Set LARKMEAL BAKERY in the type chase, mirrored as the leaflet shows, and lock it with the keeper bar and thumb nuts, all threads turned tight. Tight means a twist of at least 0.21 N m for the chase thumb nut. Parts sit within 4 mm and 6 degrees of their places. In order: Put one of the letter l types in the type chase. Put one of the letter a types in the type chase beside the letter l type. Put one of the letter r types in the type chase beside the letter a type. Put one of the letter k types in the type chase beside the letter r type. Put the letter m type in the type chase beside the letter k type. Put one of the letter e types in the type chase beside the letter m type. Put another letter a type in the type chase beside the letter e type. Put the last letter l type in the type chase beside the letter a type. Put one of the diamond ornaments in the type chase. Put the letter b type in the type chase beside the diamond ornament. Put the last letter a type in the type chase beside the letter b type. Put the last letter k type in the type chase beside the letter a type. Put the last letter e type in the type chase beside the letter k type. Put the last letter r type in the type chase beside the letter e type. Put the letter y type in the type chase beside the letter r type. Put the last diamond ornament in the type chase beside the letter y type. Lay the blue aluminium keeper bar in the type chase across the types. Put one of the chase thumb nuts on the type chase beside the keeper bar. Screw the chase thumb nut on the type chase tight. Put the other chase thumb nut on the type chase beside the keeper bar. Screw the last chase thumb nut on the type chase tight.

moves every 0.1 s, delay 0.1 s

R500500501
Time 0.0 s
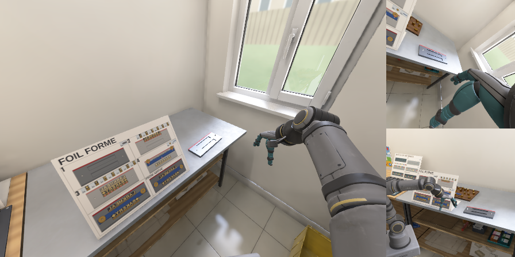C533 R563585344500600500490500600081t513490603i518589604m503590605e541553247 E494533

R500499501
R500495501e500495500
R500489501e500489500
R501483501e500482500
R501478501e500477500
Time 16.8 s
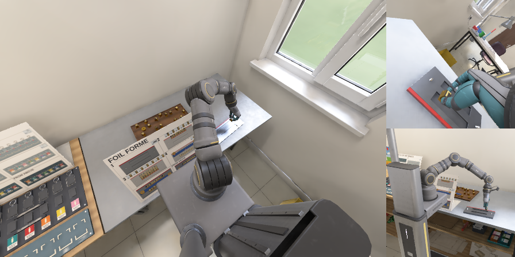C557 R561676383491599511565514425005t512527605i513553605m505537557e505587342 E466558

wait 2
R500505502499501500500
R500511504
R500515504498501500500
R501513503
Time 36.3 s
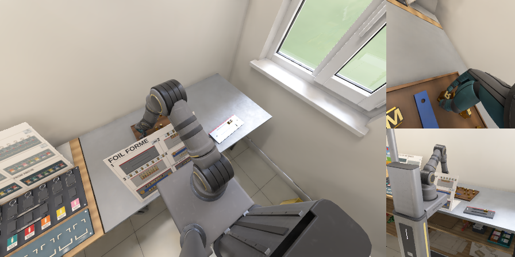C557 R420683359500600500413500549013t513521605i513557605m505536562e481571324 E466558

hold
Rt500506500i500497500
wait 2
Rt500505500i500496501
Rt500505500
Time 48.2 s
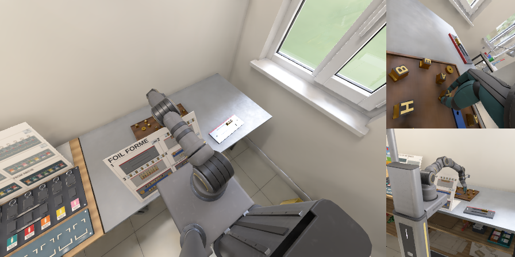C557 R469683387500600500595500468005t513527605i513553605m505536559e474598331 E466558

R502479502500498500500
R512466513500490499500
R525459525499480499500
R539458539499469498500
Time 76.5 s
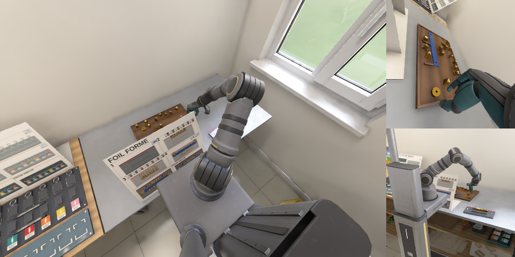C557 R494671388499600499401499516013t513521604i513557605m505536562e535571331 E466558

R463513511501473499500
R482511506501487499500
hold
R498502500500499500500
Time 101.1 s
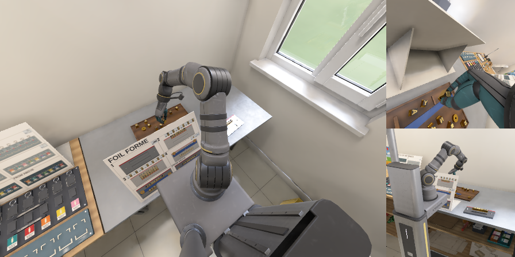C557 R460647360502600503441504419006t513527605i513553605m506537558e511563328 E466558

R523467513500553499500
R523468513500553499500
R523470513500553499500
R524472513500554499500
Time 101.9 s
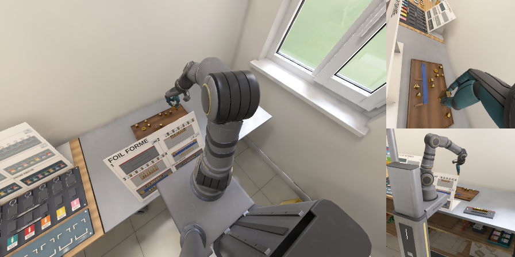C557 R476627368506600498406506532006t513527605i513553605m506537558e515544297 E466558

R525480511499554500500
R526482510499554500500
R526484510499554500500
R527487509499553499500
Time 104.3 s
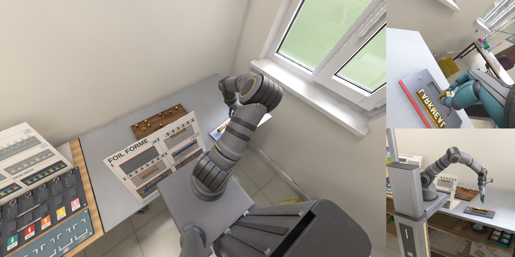C557 R559663376490599510576514436005t512527605i513553605m506537558e545566322 E466558

R525538498501513500500
R511522499
R504509500
hold
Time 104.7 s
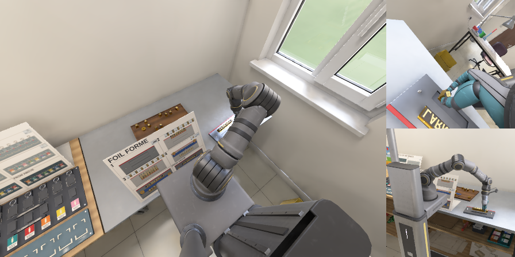C557 R568676375491599512565514425005t512527605i513553605m506537558e551577326 E466558

hold
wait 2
R499499501t502506498m500500499
hold
hold
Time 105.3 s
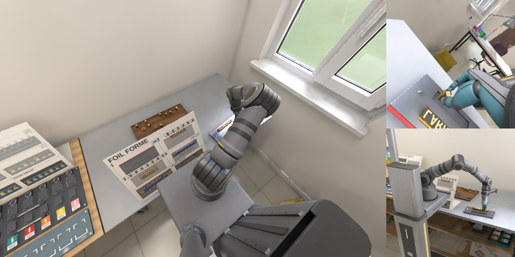C557 R568676376492599512565515425005t513527605i513553605m506537557e551578326 E466558

hold
R499506501499500499500
R499511501498500499500
R499515502t500505499
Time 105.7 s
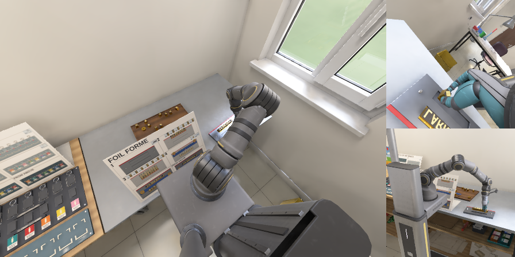C557 R568677376492599512565514425005t514527604i513553605m506537557e551578327 E466558

R500512502
R501509501
hold
R501502499
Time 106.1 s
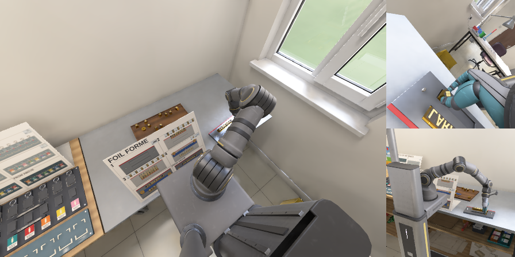C557 R568681376492599510565513425006t514527605i513553605m506537557e550581329 E466558

R501501499499500499500
R500501500496500497500
R498502502492500494500
R497503504491500493500
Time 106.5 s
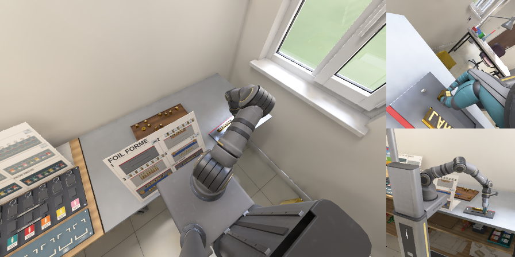C557 R568682376494599508565510425006t514527605i513553605m506537557e550582330 E466558

R498503505492500493500
R500503503
R500503502
hold
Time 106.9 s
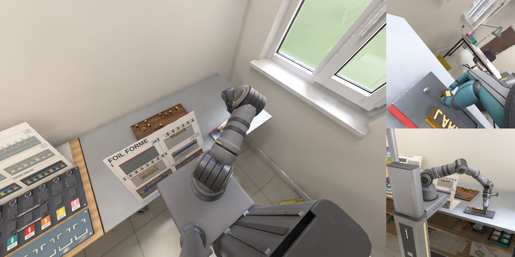C557 R568683377501600499565499424005t513527605i513553605m506537557e547587334 E466558

hold
hold
Rt500503499i500497499
R499499501t501500500i500499500
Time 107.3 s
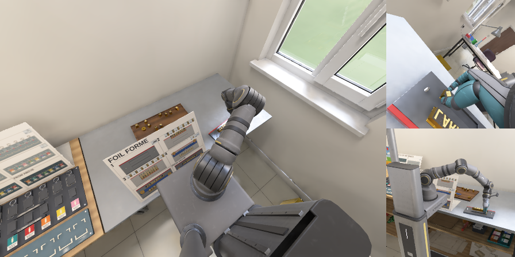C557 R568683377501600500565499424005t513527605i513553605m506537557e547588334 E466558

Rt500499500i500501500
R500497500t500498500i500502500
R500489500t500497500i500502500
R498477500500498500500t500497500i500502500e501485493
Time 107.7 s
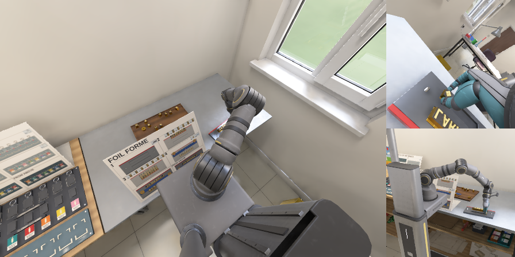C557 R568683377501600500565499424008t513526605i513555606m506537557e546587334 E466558

R489458501500487500500t500496500i500503500m500500501e496466486
R479441501500474500500i500501500m500500502e490449477
R468429502500460500500e481436467
R461426501499452500500m500500502e475434458
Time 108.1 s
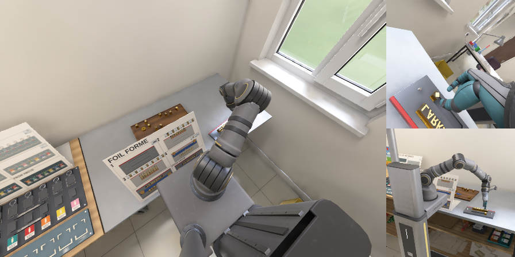C557 R564669377501600500578499437013t512522605i513557606m506537558e545578330 E466558

R457427501499447500500e471438451
R456430501499446500500m500500502e467444445
R455433501499446500500e462451440
R455436501499446500500m499500502e454458437
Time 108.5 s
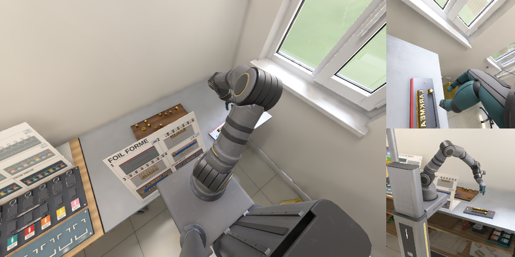C557 R550644378501600501600499493013t512522605i513557606m506537560e536556315 E466558

R453440500499446500500
R452445499499446500500
R449455498499446500500m500500501
R447465499500446500500
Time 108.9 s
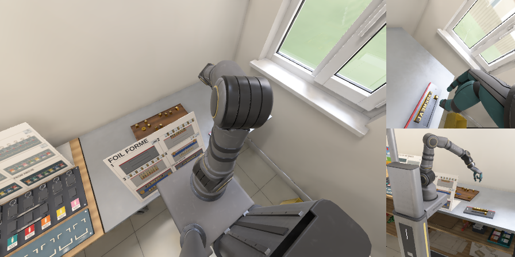C557 R534624377501600500584499554013t512522605i513557606m505537561e519544293 E466558

R442486500501445501500
R439508504501445501500
R439531512500446501500
R441546522499447501500
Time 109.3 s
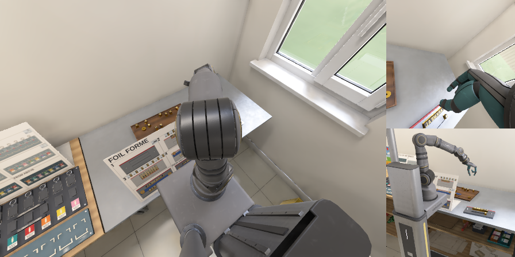C557 R515621377502600501535499594013t512522605i513557606m505537562e505543279 E466558

R443555531499449501500
R446559537499450502500
R448560541500452502500
R450560543500453502500
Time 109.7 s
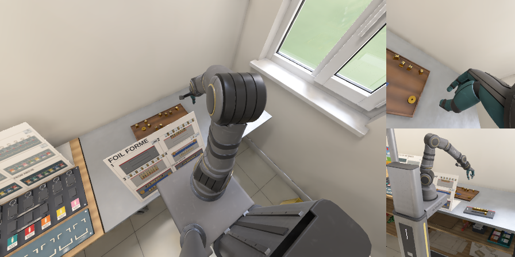C557 R496638386502600500476501597013t512522605i513557606m505537562e517544296 E466558

R451560544500454502500
R452559544500454501500
R455559545500456501500
R459558543500459501500
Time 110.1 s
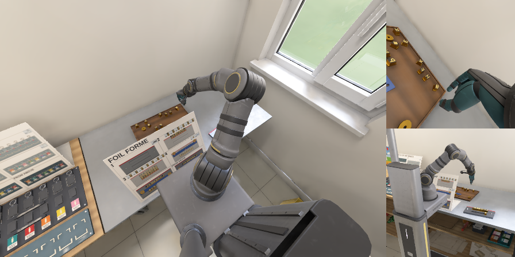C557 R479657400501600500429501570013t512522605i513557606m505537562e533563325 E466558

R470552533500469501500
R481543520499479501500
R491527509
R497514503
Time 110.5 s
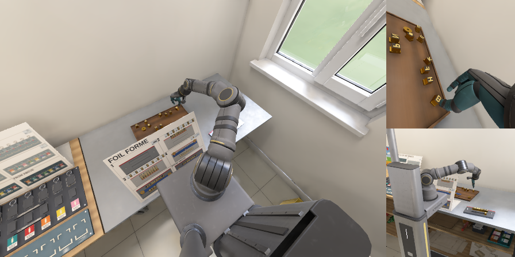C557 R469673411501600500409501541013t512522605i513557606m505537562e534593342 E466558

hold
hold
R500501500500500500500
hold
hold
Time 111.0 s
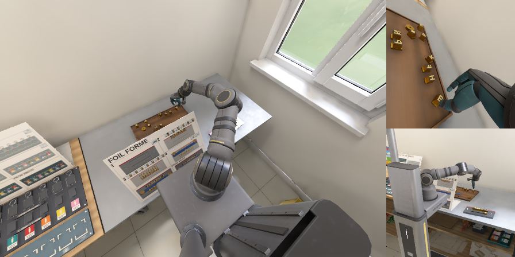C557 R469675411500600500408500540013t512522605i513557606m505537562e533597343 E466558

hold
hold
R500500499
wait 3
R501503501
R501507501
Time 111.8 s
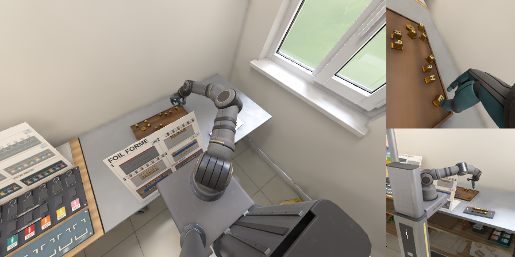C557 R469676411500600500408500540013t512522605i513557606m505537562e533598343 E466558

R501514502
R501519502
R501519502
R501515501501500500500
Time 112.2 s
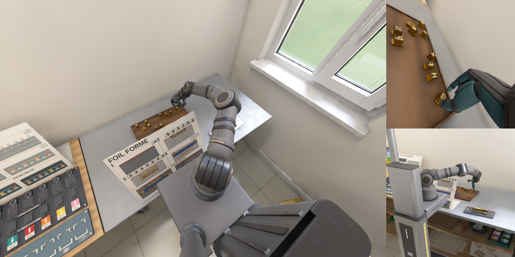C557 R469679411500600500408500540013t512522605i513557606m505537562e532600344 E466558

R500508500
hold
hold
R500500500
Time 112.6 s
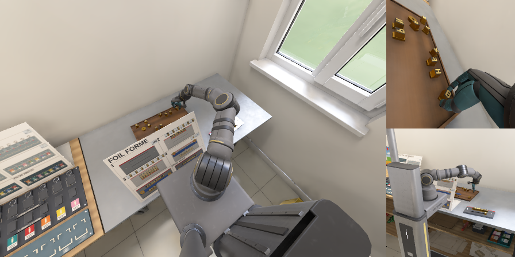C557 R470683412500600500408500540013t512522605i513557606m505537562e532603344 E466558

hold
Rt500503500i500496500
Rt500506500i500493500
hold
Rt500505500i501493500
Rt501502499i501496499
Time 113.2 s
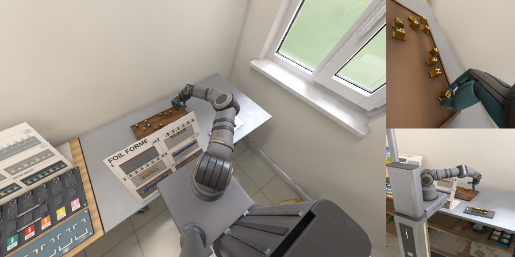C557 R470683412500600500408500540007t513525605i513553606m505537562e532603344 E466558

Rt501505498i501493497m500500498
Ri501494497m500500497
Rt500508498i501493498
R500497500m500500497
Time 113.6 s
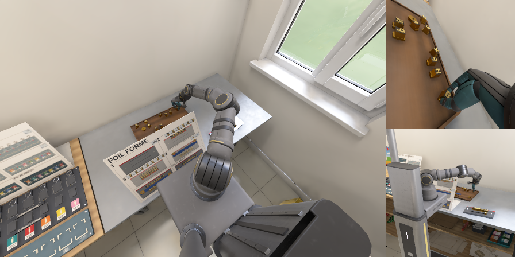C557 R470683412500600500408500540006t513525604i513551605m505537561e532603344 E466558

R500489500
R501479500500502500500
R508471497500514500500
R516469494499528499500
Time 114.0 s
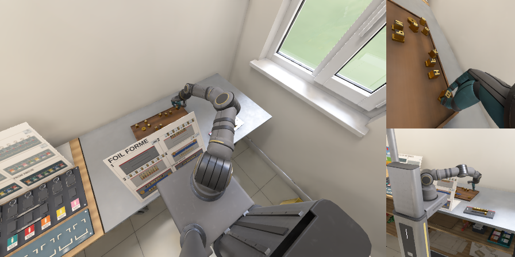C557 R470681412500600501408500540006t512526604i513551606m505537558e532601344 E466558

R524477489498541498500
R528487487497548498500
R530495486498552499500
R532496488498554499500
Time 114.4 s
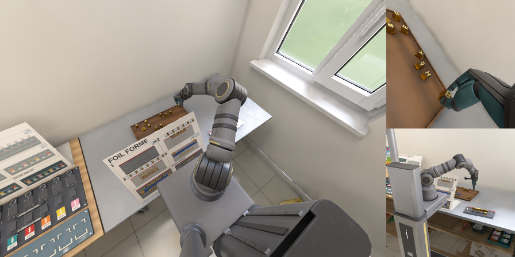C557 R476673409502600498431503572006t512526604i513551606m505537558e529580339 E466558

R533494489499554499500
R534493490498554499500
R534493489498554499500
R534494489498554499500t502507499m500500499
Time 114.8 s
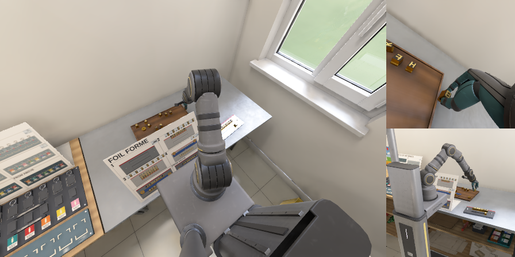C557 R487672404500600495486505599006t512526604i513551606m505537558e504566330 E466558

R534495488498554499500
R534496487498554499500
R535497486498553499500e461521489
R537498485498553499500e472522496
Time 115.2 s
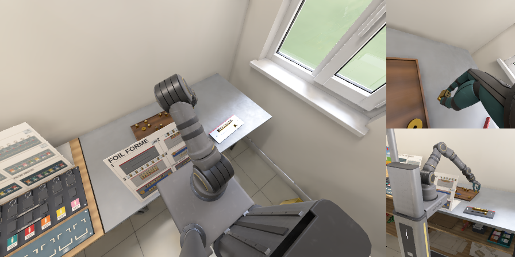C557 R499670400495600493547508588006t513526605i513551606m505537557e483568322 E466558

R539500484497553500500
R542500482497554500500
R545501480498554501500
R550502478498553501500
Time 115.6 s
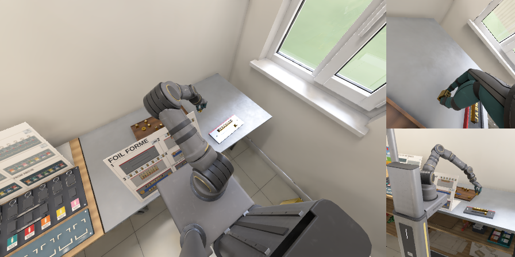C557 R512669395490599496589510544006t513526605i513551606m505537557e476574322 E466558

R557503476499553501500
R564504473499553502500
R570505471499551502500
R574506469500548502500
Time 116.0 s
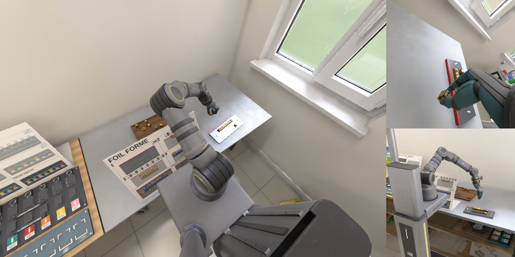C557 R530670388488599502598512483006t514526605i513551606m505537557e480579329 E466558

R575507468500543501500
R572508469500537501500
R556511476500527500500
R537514484500517500500
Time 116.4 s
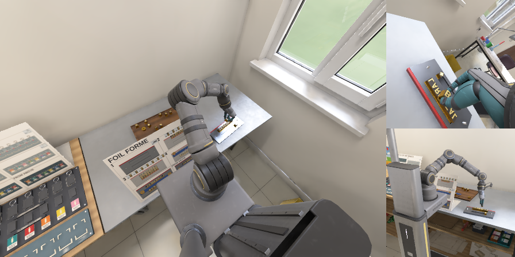C557 R555672377489599509575514436006t514526605i513551606m505537557e493584338 E466558

R517512493500508500500
R507507497
Rt500507498
hold
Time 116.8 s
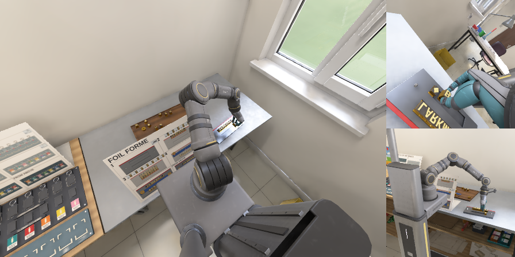C557 R565676373490599510564515425006t514526605i513551606m505537557e499587341 E466558

hold
R500504499501499500500
R501510498501498500500
R501513498
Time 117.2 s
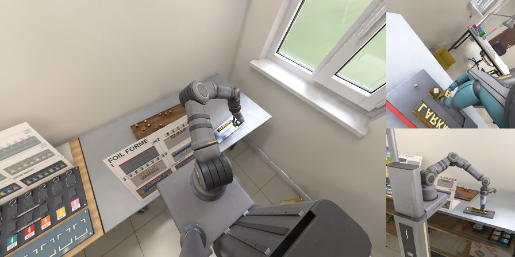C557 R565677373490599510565515425006t513526605i513551606m505537557e500587341 E466558

R501512500
R501508501
R501505501
R502502499
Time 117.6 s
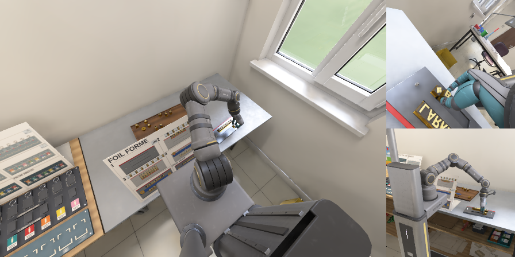C557 R565681373489599511566515426006t513526605i513551606m505537557e500589342 E466558

R501501498
R500501499496500497500
R498502502493500494500
R499503504491500492500
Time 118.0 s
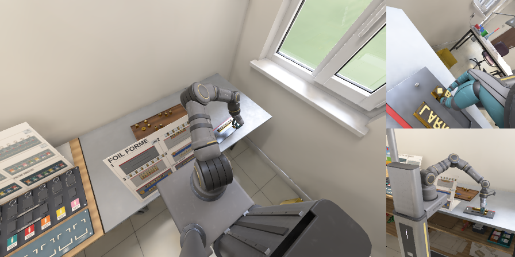C557 R566682373490599510566515426006t513526605i513551606m505537557e500590342 E466558

R500503505492500493500
R500503504
R500502502
R500502501
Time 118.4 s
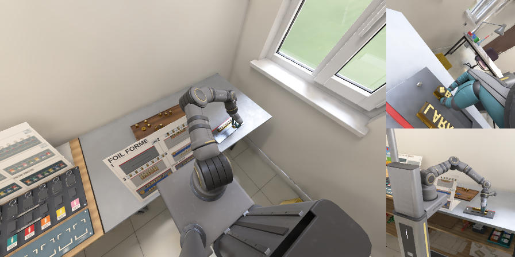C557 R566683374498600501566502425006t513526605i513551606m505537557e499596343 E466558

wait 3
Rt500504499i500497499
R500499501t500499500i500499500
R500498501i500501500
R500497501t500498500i500502500
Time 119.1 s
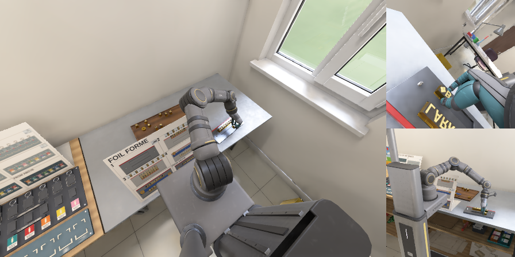C557 R566683374498600501566502425007t512525605i513551606m505537557e499597344 E466558

R500491500t500498500i500502500
R500484500t500497500i500503500
R500477500i500505500m500500502
R500476500
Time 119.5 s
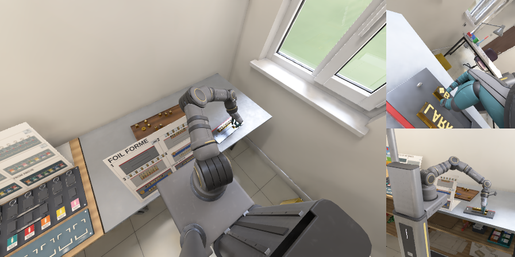C557 R566681374498600501566502425010t512523605i513554606m505537557e498595343 E466558

R500482500i500502499
Rm500500502
R500497500m500500502
hold
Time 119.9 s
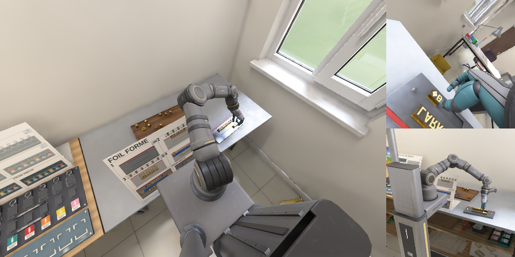C557 R566674374498600501566502425013t512521605i513557605m505537559e498591342 E466558

Rm500500502
hold
Re509491500
R500500500m500500501e519480498
Re529472497
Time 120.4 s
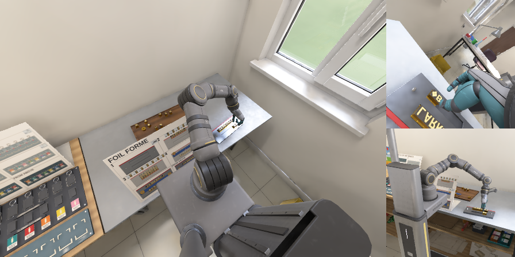C557 R566674374498600500566502425013t512521605i513557605m505537562e498591342 E466558

Re532473496
Re534475494
Re535479493
Re536482493
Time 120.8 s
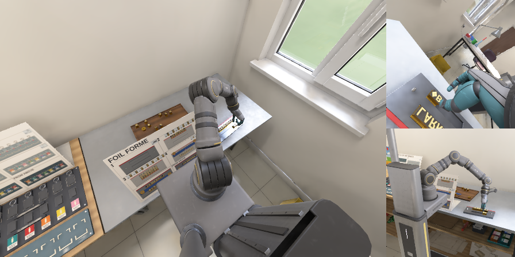C557 R566675374498600500566502425013t512521605i513557605m505537562e508582341 E466558

Re536485492
Re536489492
Re528493493
hold
